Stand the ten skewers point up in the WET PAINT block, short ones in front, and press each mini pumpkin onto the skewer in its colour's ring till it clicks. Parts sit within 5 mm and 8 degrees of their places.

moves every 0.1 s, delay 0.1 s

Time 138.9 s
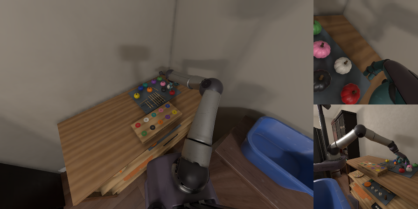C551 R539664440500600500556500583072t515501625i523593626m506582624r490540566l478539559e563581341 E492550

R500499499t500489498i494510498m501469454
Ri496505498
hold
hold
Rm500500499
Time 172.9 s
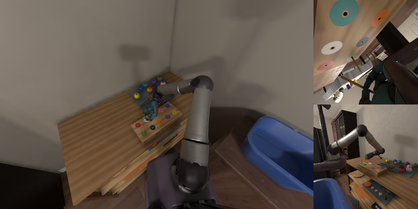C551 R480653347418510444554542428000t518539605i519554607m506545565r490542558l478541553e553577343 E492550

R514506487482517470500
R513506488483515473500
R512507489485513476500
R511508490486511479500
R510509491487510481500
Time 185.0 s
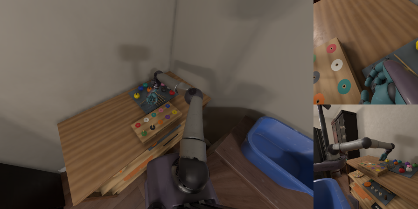C551 R495668391533575442408539499001t518535607i518559608m506544574r490540566l479539559e551605351 E492550

R499511525519466516500
R498512525519466515500
R498513526518466514500
R498513525518466513500
R498512523516469512500
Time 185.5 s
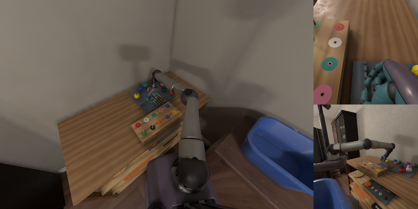C551 R494674403533592479410524464001t518535607i518559608m506544574r490540566l479539559e546608353 E492550

R499511521514473510500
R499510516511479507500e492511502
R500508512508485505500
R501505506505491503500
R501502503
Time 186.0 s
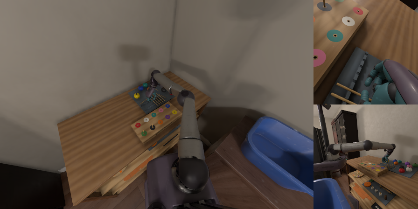C551 R493679411525597504423522440001t518535607i518559608m506544574r490540566l479539559e543611353 E492550

hold
hold
hold
R502506499
R504512500499500500500
R506516500
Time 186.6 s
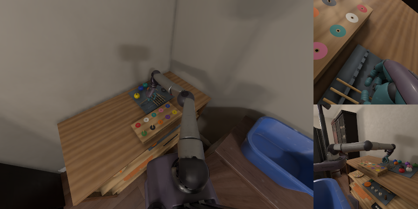C551 R493680412524597506424523439001t518535607i518559608m506544574r490540566l479539559e543612353 E492550

R505515500
R504513500
R503510500
R502507500
hold
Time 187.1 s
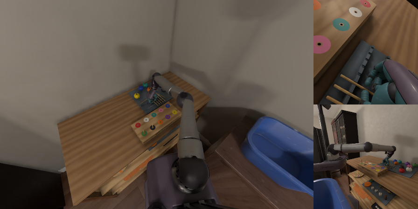C551 R495686412524597505424522439001t518535607i518559608m506544574r490540566l479539559e543615353 E492550

R501501499
hold
Rt500504500i501495500
Ri500495500
Rt500504500i500495500
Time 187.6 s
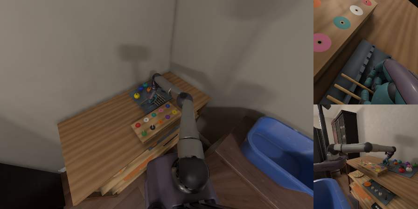C551 R495686412524597505424522439000t518538607i519556608m506544574r490540566l479539559e543615353 E492550

Rt500499500
Rt500499498i500498498r500500499
Rt501501497i501497497m500500497r500500497l500500498
R501498499l500500497
R501495499t500503499i500497499m500500497r500500497
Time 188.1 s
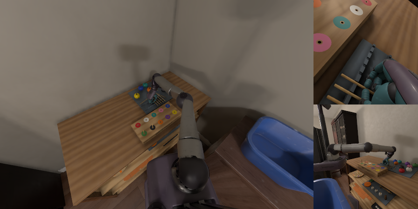C551 R495686412524597505424522439000t518538605i519554606m506544572r490540564l479539558e543615353 E492550

R501491499i500497500m500500497r500500497l501500497
R501486499m500500497r500500497
R501483499m500500497r500500497l501501498
R501481499t500503499i501497498m500500497r500500497l500501498
R501483499m500500497r500501498
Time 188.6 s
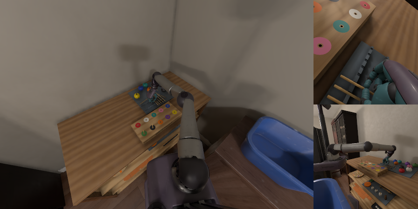C551 R495682412524597506424522439000t518538605i519553608m507544567r490540560l479540554e543613353 E492550

R501488499r500501498
Ri500496498m500501498l500501499
hold
Rr499501499
hold
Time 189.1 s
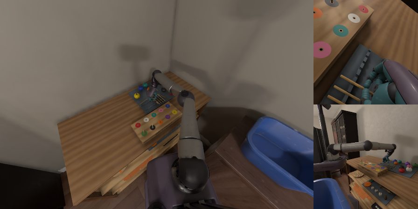C551 R495679412524597505424522439000t518538606i519553608m507545564r490542558l479541552e544611353 E492550

R500499498
R498497495498503499500
R495494490496507497500
R491490483492513495500
R488488476488518492500
R485487469484524489500
R483487464482528487500e497498501
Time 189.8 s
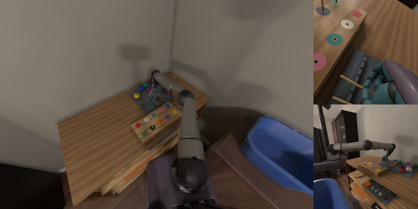C551 R492676407530595493417522448000t518538606i519553608m507545564r490542558l479541552e543609353 E492550

R482486462481530484500
R482485461480530483500
R483485462479530481500
R483485463479530480500
R484485464480530479500
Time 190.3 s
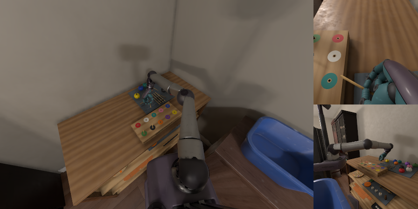C551 R486670391539580455408532477000t518538606i519553608m507545564r490542558l479541552e542607353 E492550

R484486465480529478500
R485486466480529477500
R486486468480528477500e499497500
R486486470481527476500e500498500
R487486472481527475500
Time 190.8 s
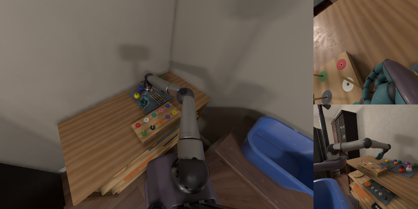C551 R479664376535551421417556500000t518538606i519553608m507545564r490542558l479541552e542605353 E492550

R487487473481526474500
R488488474481526473500
R488489476481525472500
R489489478482524472500
R489490480482523471500
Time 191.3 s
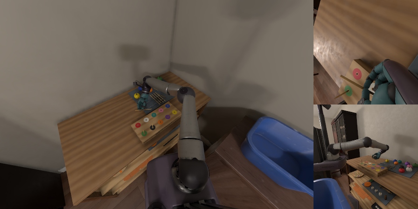C551 R473658365516518403445583507000t518538606i519553608m507545564r490542558l479541552e542602352 E492550

R490490481482523471500
R491492482482522470500e500495499
R492492483482522470500
R493494485482521469500
R493494485482520469500
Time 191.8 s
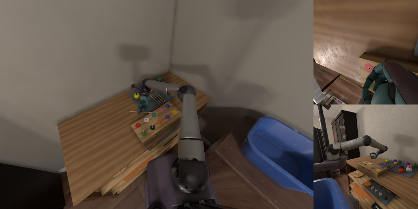C551 R468653358487493401484599496000t518538606i519553608m507545564r490542558l479541552e542599352 E492550

R494496487482520468500
R495496487482519468500t501502500i501496497
R496497488482519468500
R497498489482518468500
R498499490482517468500e499493498
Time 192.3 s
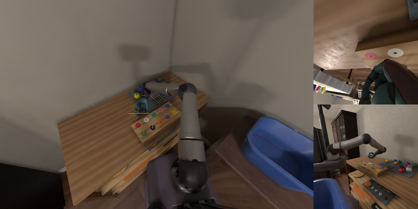C551 R464651353455483412522593470000t518538606i519553608m507545564r490542558l479541552e542594350 E492550

R498500490482517467500
R500501491481516467500
R501501491481516467500
R502502491481515467500
R502503492482514468500
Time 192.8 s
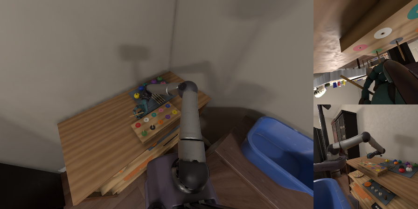C551 R463652350430489429549565442000t518538606i519553608m507545564r490542558l479541552e541590349 E492550

R503503493483513471500
R503503494485511474500
R503504494486510477500e499497499
R503505494487509478500e499499500
R504507495487508480500
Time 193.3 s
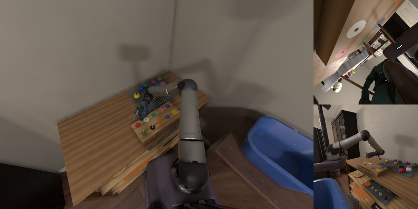C551 R463654349418505443556529422000t518538606i519553608m507545564r490542558l479541552e540587349 E492550

R504508495488507481500
R504509495489506484500
R503510496492505487500
R502507498495503492500
hold
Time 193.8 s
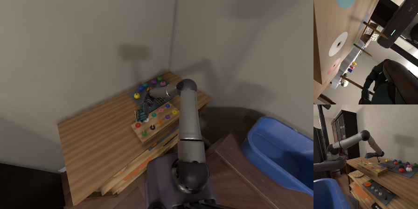C551 R464658347416517449552504415000t518538606i519553608m507545564r490542558l479541552e539588349 E492550

R501501499
hold
hold
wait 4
R502503498502500499500
R503507496504500498500
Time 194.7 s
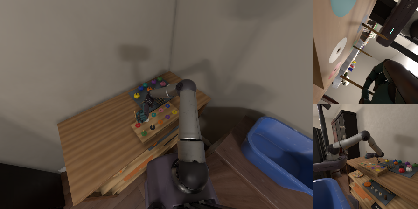C551 R464659347416518450552502414000t518538606i519553608m507545564r490542558l479541552e539588349 E492550

R503509496
R502509496503500498500
hold
R501504498
R501501499
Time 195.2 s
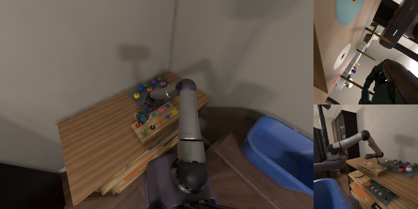C551 R465662346416522450552504414000t518538606i519553608m507545564r490542558l479541552e538587349 E492550

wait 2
R500501500
R500503499
hold
R501502499
R501501499
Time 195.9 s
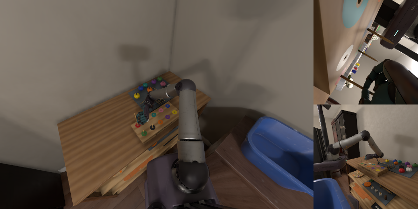C551 R464664346416522450552504414000t518538606i519553608m507545564r490542558l479541552e538588349 E492550

hold
hold
hold
R501504499
R501510499
R501514499
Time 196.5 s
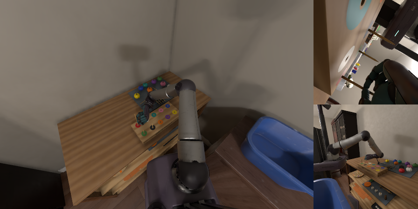C551 R465664346416522450552504414000t518538606i519553608m507545564r490542558l479541552e538589349 E492550

R500515499501500500500
R500514499502500498500
R500512499502500497500
R501509499503500495500
R501506500503500495500
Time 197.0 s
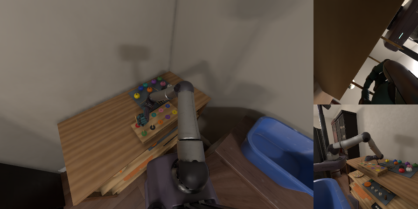C551 R464670346417524451552504415000t518538606i519553608m507545564r490542558l479541552e536592350 E492550

R501503500
hold
hold
hold
Rt499502499i500497498
Rt500501500i500499500
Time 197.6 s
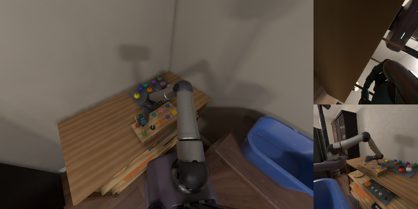C551 R464672346418529451552504415000t518538606i519553607m507545564r490542558l479541552e535591350 E492550

Rt500499500i500501500
Rt500496500i500503500
Rt500494500i499505500
Rt500494501i499509500m500501503r500500502l500498502
Rt500497500m500500506l501498503
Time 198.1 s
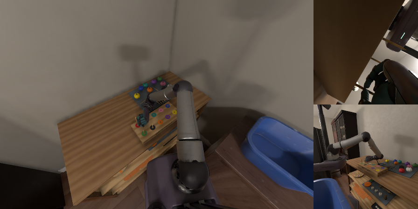C551 R464672346418529451552504415002t518533606i519557608m507545564r490542558l478541552e535591350 E492550

Rm500500506r500499506l500499505
Rm500499505
Rm500499504r500499505l500500503
Rm500499503r500500502
Rr500500502l501500502
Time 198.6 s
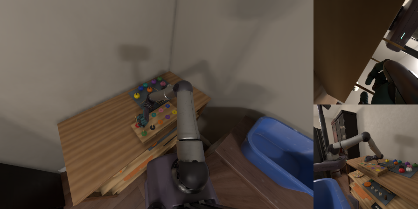C551 R464672346418529451552504415007t518532606i518563608m507544573r490540565l478539558e535591350 E492550

Rm500500501
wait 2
R504496503502500503500
R507492508505498507500
R510488514509497513500
R510486518512495519500t499503500i500496500e515499499
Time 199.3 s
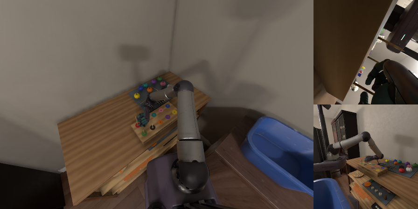C551 R466670348417526451553511416007t518532606i518563608m507544574r490540566l479539560e537590350 E492550

R509485521516493524500t500502499i500498499r500500499l500500499e518502500
R507485522519491528500t500503500i500497500r500499500l500499500
R506485522521489530500t500501499i500499499r500500499l500500499
R505486521522488532500t500501501i500499501r500500501l500500501
R504487520522487532500t500500499i500499500r500500499l501500500
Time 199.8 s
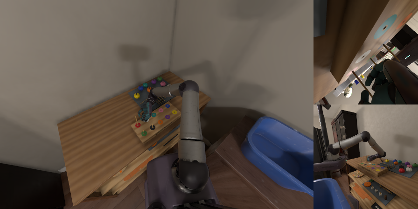C551 R468664357417507445551550430002t518535606i518560607m507544574r490540566l478539559e543590349 E492550

R504488519522486531500t500499501i500501501r500500501l500500501
R504489518522485531500t500501499i500498499r500500499l500500499
R504490517522485530500t500499500i500500501r500500501l501500500
R505491516522484530500t500501500i500499500l501500500
R506492515522483530500e507511502
